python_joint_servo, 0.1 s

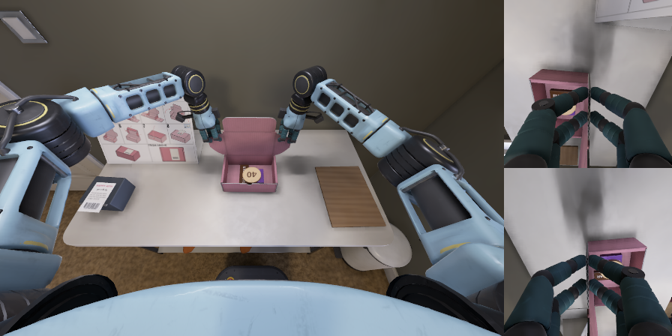R joints 71 25 -65 70 73 -93 -134, 578 -123 179, 2 14 -99, -99 10 -1, 0, tips 19 -8 130, 19 7 130, -19 7 130, -19 -8 130. L joints 92 29 -100 70 100 -76 -136, 581 140 179, 2 -14 -99, 100 8 1, 0, tips 18 9 130, 19 -6 130, -19 -6 129, -19 8 130. Torso joints 696. Base. Head 0 55. Camera 128 0 635, 57 0 -82, 0 -100 0
right.servo_j([1.241, 0.430, -1.137, 1.220, 1.274, -1.617, -2.337])
right.gripper.move(0.000)
right.move_thumb(0.019, -0.008, 0.130)
right.move_index(0.019, 0.007, 0.130)
right.move_middle(-0.019, 0.007, 0.130)
right.move_ring(-0.019, -0.008, 0.130)
left.servo_j([1.610, 0.504, -1.753, 1.217, 1.752, -1.320, -2.380])
left.gripper.move(0.000)
left.move_thumb(0.018, 0.009, 0.130)
left.move_index(0.019, -0.006, 0.130)
left.move_middle(-0.019, -0.006, 0.129)
left.move_ring(-0.019, 0.008, 0.130)
torso.move(0.696)
base.move(0.000, 0.000, 0.000)
head.move(0.000, 0.962)

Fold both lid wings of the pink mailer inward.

right.servo_j([1.222, 0.472, -1.143, 1.327, 1.254, -1.602, -2.013])
right.move_thumb(0.019, -0.002, 0.128)
right.move_index(0.019, -0.003, 0.125)
right.move_middle(-0.019, -0.003, 0.125)
right.move_ring(-0.019, 0.003, 0.126)
left.servo_j([1.631, 0.545, -1.775, 1.325, 1.716, -1.283, -2.045])
left.move_thumb(0.018, 0.004, 0.128)
left.move_index(0.019, 0.002, 0.125)
left.move_middle(-0.019, 0.003, 0.125)
left.move_ring(-0.019, -0.001, 0.126)
head.move(-0.003, 0.961)
